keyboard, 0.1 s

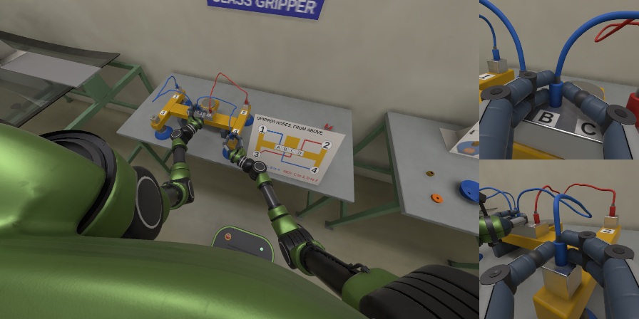R -45 667 523, -28 -7 96, 96 -1 28, 7, tips 0 -12 143, 12 11 146, -12 14 146. L -246 667 739, 1 -6 100, 100 4 -1, 7, tips 0 10 144, 12 -13 146, -12 -16 147. Base. Camera 1633, 0 87 50, 100 0 0

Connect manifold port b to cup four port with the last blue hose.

R> r2 i1 x7 L> r3 i1 x7
